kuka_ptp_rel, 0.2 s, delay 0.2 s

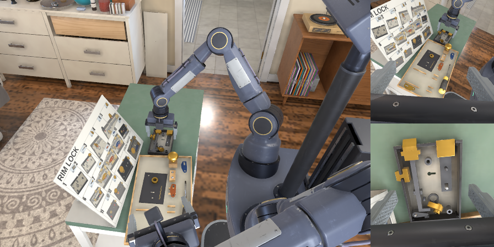R joints 22 40 19 99 -44 49 -66, 478 -270 56, 0 0 -100, -100 -1 0, 110. L joints 15 -5 -17 100 40 88 81, 369 277 391, 32 -80 -50, -89 -43 11, 110. Torso joints 566. Base. Camera 290 564 948, 7 -72 -69, -99 -12 3

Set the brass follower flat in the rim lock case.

R: PTP_REL {A1 -0.19, A2 0.61, A3 -0.35, A4 0.05, A5 -0.41, A6 -0.61, A7 0.44}
